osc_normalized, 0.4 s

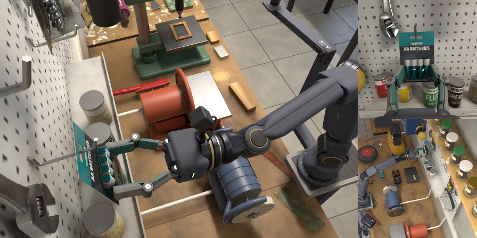R 689 63 1525, 98 0 18, 0 -100 0, 60. Camera 638 271 1929, -13 -54 -83, -95 29 -4

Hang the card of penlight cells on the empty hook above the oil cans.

[0.125, 0.006, -0.022, 0.003, -0.309, 0.006, -0.06]
